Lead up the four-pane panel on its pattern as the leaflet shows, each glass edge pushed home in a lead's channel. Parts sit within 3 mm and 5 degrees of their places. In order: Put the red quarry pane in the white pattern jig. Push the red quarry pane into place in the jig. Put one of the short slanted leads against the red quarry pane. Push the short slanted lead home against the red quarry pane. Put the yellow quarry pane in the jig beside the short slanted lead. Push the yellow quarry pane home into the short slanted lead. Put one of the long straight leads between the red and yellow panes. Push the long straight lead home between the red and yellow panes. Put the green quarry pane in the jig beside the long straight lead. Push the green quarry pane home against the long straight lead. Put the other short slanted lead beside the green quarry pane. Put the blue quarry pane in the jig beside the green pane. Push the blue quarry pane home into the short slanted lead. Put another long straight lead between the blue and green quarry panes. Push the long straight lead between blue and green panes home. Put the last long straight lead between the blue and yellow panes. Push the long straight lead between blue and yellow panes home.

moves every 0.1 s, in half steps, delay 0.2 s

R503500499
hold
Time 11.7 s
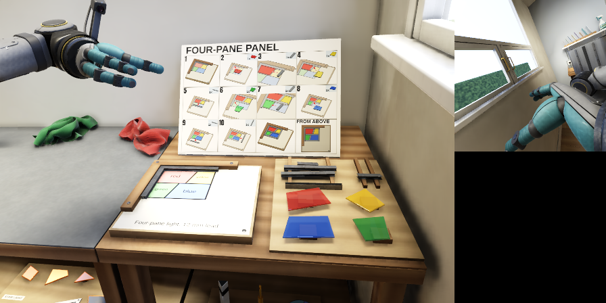C526 R474524362594528482486485402081t513490603i520589604m505590605e393527329

Ri501500500
Rm501500500
Ri502500500m502500500
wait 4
R501494498502500501500
R496474496510494503500
R489448490520490505500
R485414481533482510500e485456457
R485390468542478514500e486446446
R492376454551474519500e488442438
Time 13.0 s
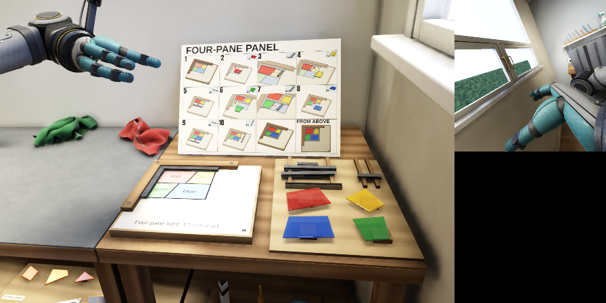C526 R473521362594530486489490401081t513490603i520589604m505590605e393525328

R506374438556474523500e501428431
R530384426557474530500
R555400416557476535500
R583428414552478539500
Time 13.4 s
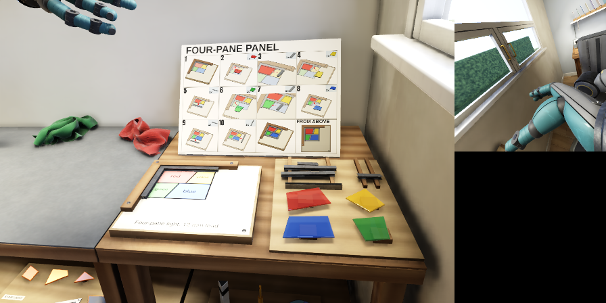C526 R471503356591540508502516401081t513490603i520589604m505590605e391516318

R605456418548480544500
R620490428541484547500
R629520441534488548500
R626548457526490546500
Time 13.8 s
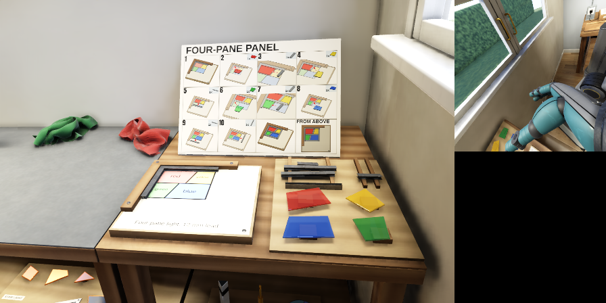C526 R481489344578553534507546411081t513490603i520589604m505590605e399500305

R621568471518492545500
R612584486511494541500
R604596493506496538500
R591606500502496537500
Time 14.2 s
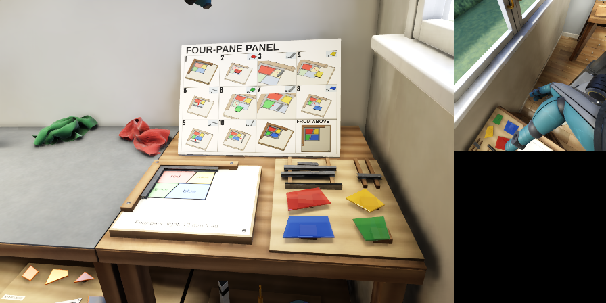C526 R501495336559565548498561420081t513490603i520589604m505590605e417490299

R581612507498496535500
R571616510495496533500
R564622516489496530500
R555630520486496529500
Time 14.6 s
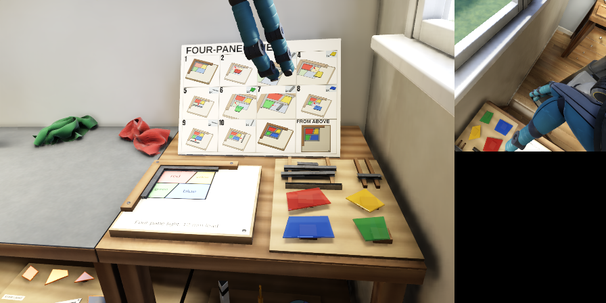C526 R517512336542576550486560421081t513490603i520589604m505590605e439487290

R546634520482496527500
R538636519479496525500
R530636515478496522500
R522638513474496521500
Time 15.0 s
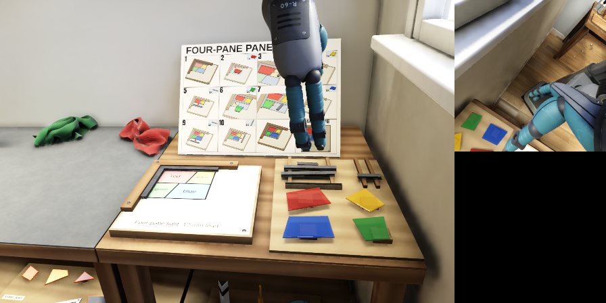C526 R526533339527585545478551417081t513490603i520589604m505590605e462493285

R515638510471494519500
R511634505468492515500
R505628503465492512500
R503616499466492510500e532548556
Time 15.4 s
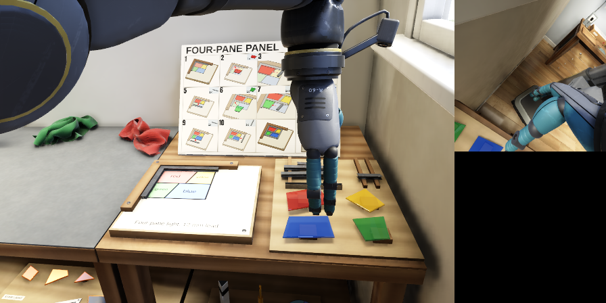C526 R529556340515593533475536410081t513490603i520589604m505590605e475502290

R500600496467492508500e519540556
R498580495471492504500
R499560493477492502500
R498538495484494501500
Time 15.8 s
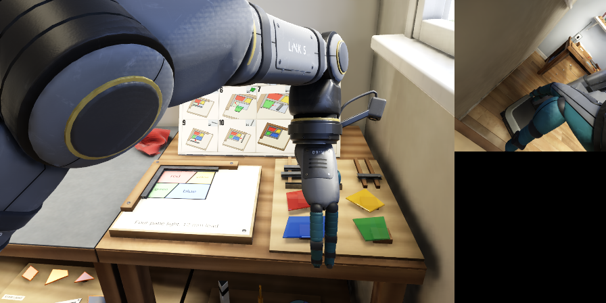C526 R530576340508599515478516404081t513490603i520589604m505590605e482510299

hold
hold
R500500500
hold
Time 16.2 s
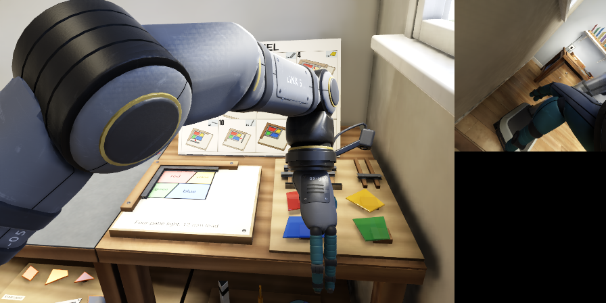C526 R530584339506600504481505402081t513490603i520589604m505590605e483514304

hold
B502498504
B507492515
B515483532
B524474548
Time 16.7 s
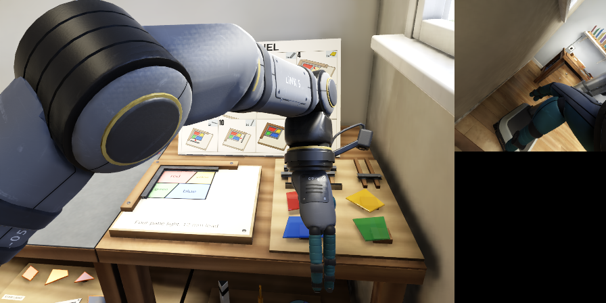C526 R530584340507600504482505402081t513490603i520589604m505590605e483514304

B530468560
B534465568
B535464571
B535465569
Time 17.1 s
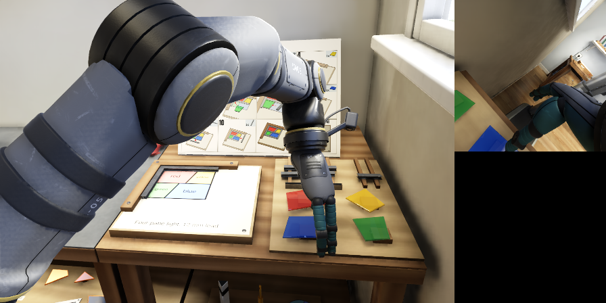C526 R533584357506600505497505400081t513490603i520589604m505590605e491514314

B531468562
B525473552
B517481537
B509490520
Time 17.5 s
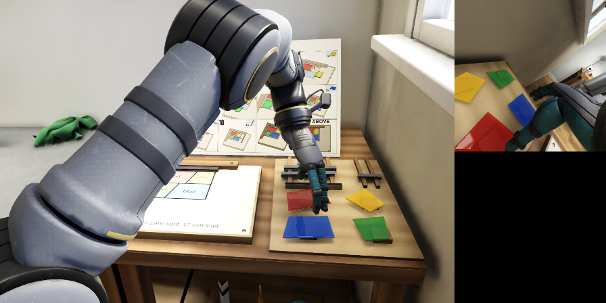C526 R534585382505600506516505401081t513490603i520589604m505590605e501514332

hold
hold
hold
hold
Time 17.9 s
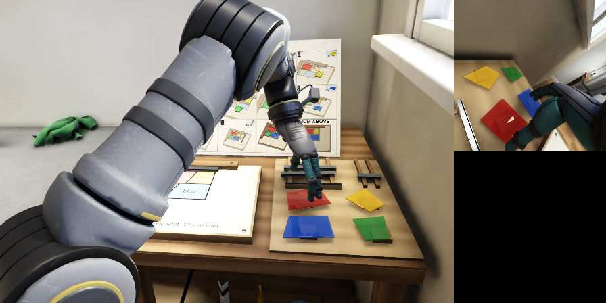C526 R533585388505600506521505402081t513490603i520589604m505590605e503514338

hold
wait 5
R509516513496502504500t500504501i500492501m500495500
R515534523489504508500e500554545
R516554526489504508500t500504501m500495500e501566552
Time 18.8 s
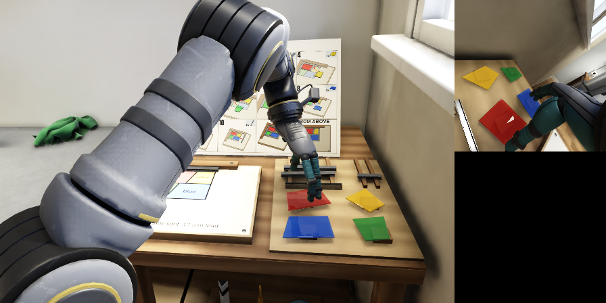C526 R533584388505600506521505402081t513490603i520589604m505590605e503514338

R512558521490502506500t500506500i500498500m500495500
R506552510t500502500m500499500
R504540504t500510501i500495500m500496500
R502524501t500502500i500499500m500498500
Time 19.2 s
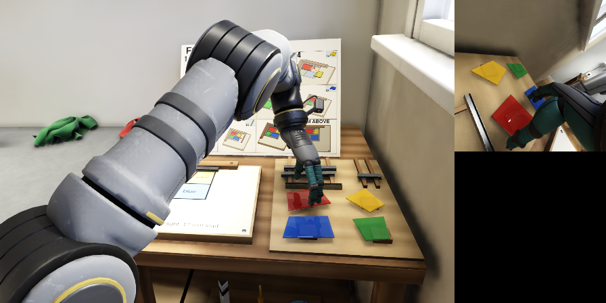C526 R535591392500600501519500402075t513495605i520581605m505584605e504523345

Rt500508501i500497501m500496500
Rt500498500i500502500m500499500
hold
Rt500496499
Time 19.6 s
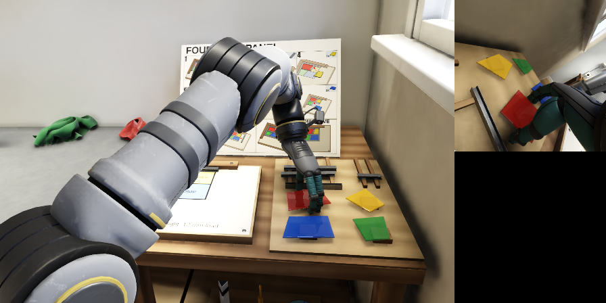C526 R535597392500600499519499402066t513501605i520579606m505580605e504527347

hold
Rt500503500i500496500m500495500
Rt500504500
Rt500505500i500496500m500495500
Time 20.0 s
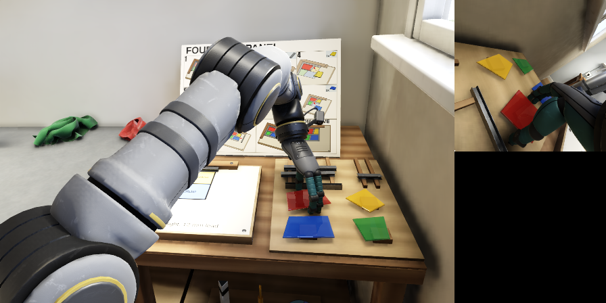C526 R536597392500600499519499402068t513499604i520580605m505580605e504527347

Rt500504500i500496500m500495500
Rt500504500i500496500m500495500
Rt500504500i500496500m500495500
Rt500504500i500496500m500498500
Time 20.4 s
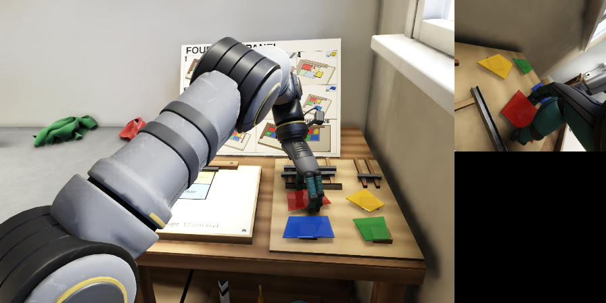C526 R536597392500600499519499402057t513504605i520574605m505573605e504527347

Rt500499500i500496500m500501500
Rt500502500i500499500m500498500
Rt500506500i500499500m500497499
hold
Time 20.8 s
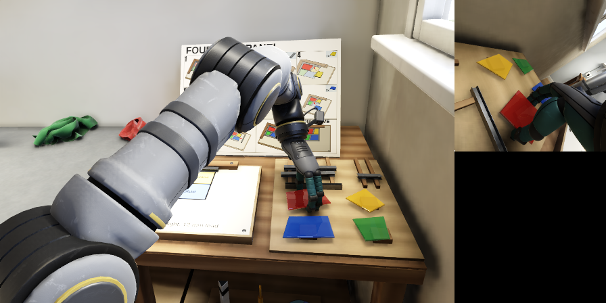C526 R536597392500600499519500402055t513504605i520571605m505572605e504527347

Ri500498500
Rt500506500m500497500
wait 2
R500494500
R498488499
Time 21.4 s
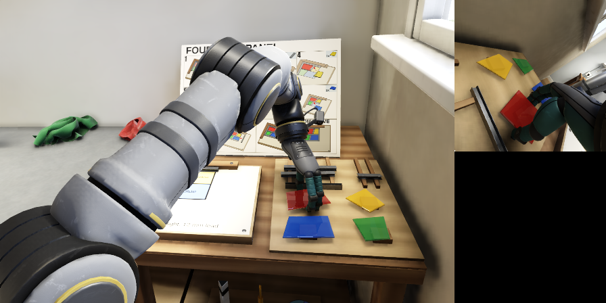C526 R536597392500600499519500402054t513505605i520572605m505571605e504527347

R493470501504498497500
R485456504507492495500
R467444508515474487500
R451442514523454480500
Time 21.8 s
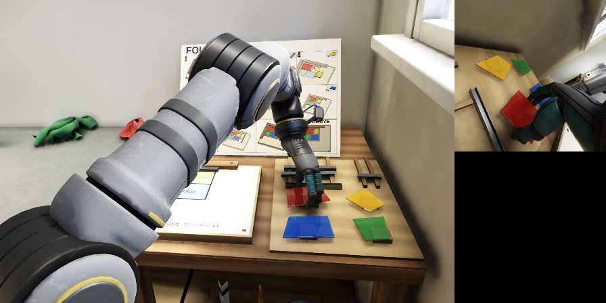C526 R535594392501600500519500402054t513505605i520572605m505571605e504525346

R437448516526436475500
R431458517525426472500e445402439
R429468518517422475500e446422447
R428476520510418476500e449438455
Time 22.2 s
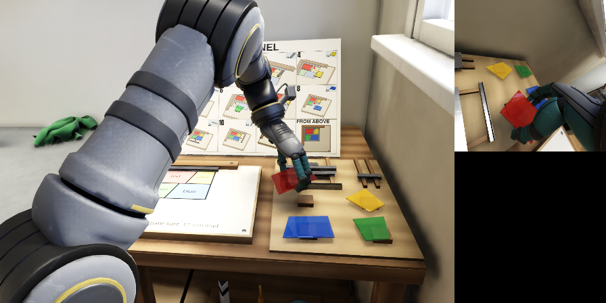C526 R527585395510599514544509411054t513505605i520572605m505571605e498511340

R427480522501416480500e450452462
R429484523495414482500e454460466
R431488522493414483500e458466468
R433490523493414483500e461470470
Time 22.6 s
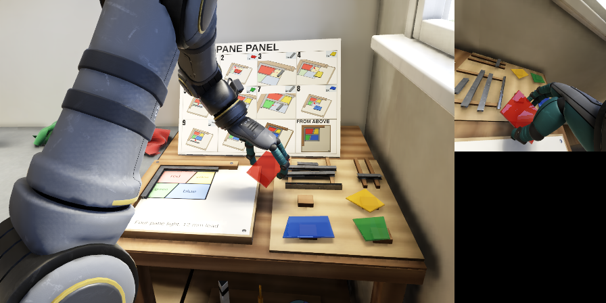C526 R516581398513596525581504441054t513505605i520572605m505571605e489500332

R433492523493416483500e464474469
R433494523494416481500
R430496524494416481500
R433498523494414481500
